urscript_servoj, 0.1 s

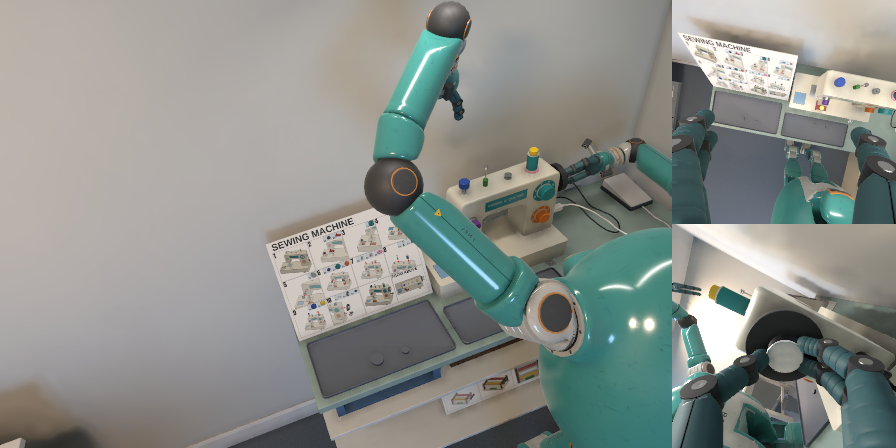R joints 53 42 -14 39 134 -99 55, 550 -248 211, 1 100 -1, 49 -1 -87, 25, tips 0 -22 145, 12 20 146, -12 20 146. L joints 150 70 -91 83 -62 110 -36, 425 230 599, 27 6 -96, 14 -99 -3, 126, tips 0 75 145, 12 -74 147, -12 -74 147. Torso joints 473. Base. Camera -388 597 1136, 75 -12 -65, -30 -94 -17
servoj([0.9330, 0.7406, -0.2490, 0.6855, 2.3381, -1.7320, 0.9628]) # right
rq_move(205) # right
set_thumb([0.000, -0.022, 0.145]) # right
set_index([0.012, 0.020, 0.146]) # right
set_middle([-0.012, 0.020, 0.146]) # right
servoj([2.6119, 1.2173, -1.5866, 1.4464, -1.0812, 1.9159, -0.6329]) # left
rq_move(0) # left
set_thumb([0.000, 0.075, 0.145]) # left
set_index([0.012, -0.074, 0.147]) # left
set_middle([-0.012, -0.074, 0.147]) # left
set_torso([0.473])
set_base([0.000, 0.000, 0.0000])

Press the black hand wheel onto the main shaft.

servoj([0.9239, 0.7355, -0.2467, 0.7117, 2.3377, -1.7147, 0.9732]) # right
rq_move(235) # right
set_thumb([0.000, 0.007, 0.131]) # right
set_index([0.012, -0.003, 0.136]) # right
set_middle([-0.012, -0.004, 0.136]) # right
set_base([0.000, 0.000, 0.0001])
